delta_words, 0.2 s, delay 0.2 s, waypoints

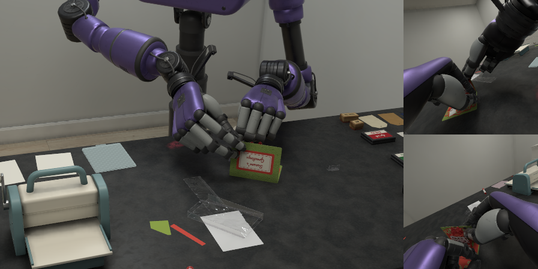R 140 782 1559, 76 57 -31, -33 -8 -94, 0, tips 27 70 217, 41 90 219, 10 92 219, -17 75 98, -39 73 89. L 151 836 1634, -30 81 -50, 7 55 84, 0, tips 27 -70 217, 29 -91 219, 11 -79 110, -18 -76 98, -39 -73 89. Camera 875, 2 43 90, 100 -6 0

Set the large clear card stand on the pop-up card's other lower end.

R right 1 down 1 tipaway 0t503522492i497489496m499490495r499500500l501500501 L down 8 near 3 tipaway 0t501490497i502511496m500500500r500500500l501500500
